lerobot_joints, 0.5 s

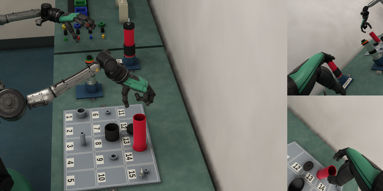R joints 22 46 -2 87 38 -70 14, 541 -467 190, -1 0 -100, 97 -24 -1, 57, tips 15 11 124, 24 83 125, 6 83 125, -10 40 66, -21 39 60. L joints 35 18 -7 52 104 -62 -92, 620 165 154, 39 -60 -70, -39 59 -71, 96, tips 15 12 123, 21 -106 124, 4 -106 125, -12 -107 122, -28 -104 102. Torso joints 342. Base. Camera -124 -1665 1184, 41 71 -58, 86 -50 0
{"right_j1.pos": 21.6, "right_j2.pos": 46.2, "right_j3.pos": -1.9, "right_j4.pos": 87.2, "right_j5.pos": 37.5, "right_j6.pos": -70.3, "right_j7.pos": 13.6, "right_grip.pos": 59, "right_thumb_x.pos": 15.1, "right_thumb_y.pos": 11.1, "right_thumb_z.pos": 124.3, "right_index_x.pos": 23.6, "right_index_y.pos": 82.7, "right_index_z.pos": 125.3, "right_middle_x.pos": 6.4, "right_middle_y.pos": 83.1, "right_middle_z.pos": 125.1, "right_ring_x.pos": -9.7, "right_ring_y.pos": 40.2, "right_ring_z.pos": 66.2, "right_little_x.pos": -21.3, "right_little_y.pos": 39.1, "right_little_z.pos": 59.7, "left_j1.pos": 34.7, "left_j2.pos": 18.3, "left_j3.pos": -7.2, "left_j4.pos": 52.0, "left_j5.pos": 103.7, "left_j6.pos": -62.0, "left_j7.pos": -92.3, "left_grip.pos": 100, "left_thumb_x.pos": 15.1, "left_thumb_y.pos": 12.0, "left_thumb_z.pos": 123.1, "left_index_x.pos": 21.1, "left_index_y.pos": -105.7, "left_index_z.pos": 124.2, "left_middle_x.pos": 4.0, "left_middle_y.pos": -106.2, "left_middle_z.pos": 125.3, "left_ring_x.pos": -12.5, "left_ring_y.pos": -106.9, "left_ring_z.pos": 121.5, "left_little_x.pos": -28.1, "left_little_y.pos": -104.4, "left_little_z.pos": 102.2, "t1.pos": 341.8, "forward.pos": 0.0, "left.pos": 0.0, "turn_left.pos": 0.0}

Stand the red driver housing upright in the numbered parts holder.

{"right_j1.pos": 20.8, "right_j2.pos": 45.9, "right_j3.pos": -1.6, "right_j4.pos": 83.6, "right_j5.pos": 37.5, "right_j6.pos": -67.0, "right_j7.pos": 12.2, "right_grip.pos": 60, "right_thumb_x.pos": 15.2, "right_thumb_y.pos": 10.8, "right_thumb_z.pos": 124.3, "right_index_x.pos": 23.6, "right_index_y.pos": 83.4, "right_index_z.pos": 125.4, "right_middle_x.pos": 6.3, "right_middle_y.pos": 83.3, "right_middle_z.pos": 125.1, "right_ring_x.pos": -9.8, "right_ring_y.pos": 40.2, "right_ring_z.pos": 66.2, "right_little_x.pos": -21.1, "right_little_y.pos": 39.1, "right_little_z.pos": 59.8, "left_j1.pos": 34.7, "left_j2.pos": 18.3, "left_j3.pos": -7.2, "left_j4.pos": 52.1, "left_j5.pos": 103.7, "left_j6.pos": -62.0, "left_j7.pos": -92.2, "left_grip.pos": 100, "left_thumb_x.pos": 15.1, "left_thumb_y.pos": 12.0, "left_thumb_z.pos": 123.1, "left_index_x.pos": 21.1, "left_index_y.pos": -105.7, "left_index_z.pos": 124.2, "left_middle_x.pos": 4.0, "left_middle_y.pos": -106.2, "left_middle_z.pos": 125.3, "left_ring_x.pos": -12.5, "left_ring_y.pos": -106.9, "left_ring_z.pos": 121.5, "left_little_x.pos": -28.1, "left_little_y.pos": -104.4, "left_little_z.pos": 102.2, "t1.pos": 341.8, "forward.pos": 0.0, "left.pos": 0.1, "turn_left.pos": 0.0}
